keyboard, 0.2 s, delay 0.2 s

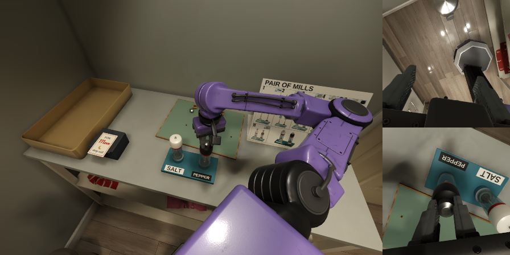R 56 496 352, 0 100 0, -95 0 -30, 25. L -531 223 -147, 0 100 0, 73 0 69, 94. Base. Head -43 50. Camera 681, 0 76 65, 100 0 0

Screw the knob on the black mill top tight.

R> e7 x11
